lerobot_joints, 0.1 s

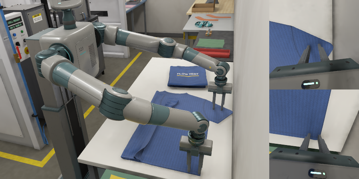R joints 85 27 -114 63 -82 64 -55, 735 -263 835, 0 0 -100, 100 0 0, 34. L joints 77 14 -97 28 -87 74 -75, 809 262 834, 0 0 -100, 100 0 0, 35. Torso joints 772. Base. Camera 795 -1055 1687, -32 81 -49, 94 33 -7
{"right_j1.pos": 85.0, "right_j2.pos": 27.4, "right_j3.pos": -114.5, "right_j4.pos": 63.3, "right_j5.pos": -81.9, "right_j6.pos": 64.0, "right_j7.pos": -54.8, "right_grip.pos": 26, "left_j1.pos": 76.9, "left_j2.pos": 14.0, "left_j3.pos": -96.9, "left_j4.pos": 28.2, "left_j5.pos": -87.5, "left_j6.pos": 73.8, "left_j7.pos": -75.2, "left_grip.pos": 27, "t1.pos": 772.0, "forward.pos": 0.0, "left.pos": 0.0, "turn_left.pos": 0.0}

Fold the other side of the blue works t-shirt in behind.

{"right_j1.pos": 84.9, "right_j2.pos": 27.3, "right_j3.pos": -114.4, "right_j4.pos": 63.0, "right_j5.pos": -81.8, "right_j6.pos": 64.2, "right_j7.pos": -55.1, "right_grip.pos": 27, "left_j1.pos": 76.9, "left_j2.pos": 13.8, "left_j3.pos": -96.9, "left_j4.pos": 27.8, "left_j5.pos": -87.4, "left_j6.pos": 73.9, "left_j7.pos": -75.4, "left_grip.pos": 27, "t1.pos": 771.7, "forward.pos": 0.0, "left.pos": 0.0, "turn_left.pos": 0.0}
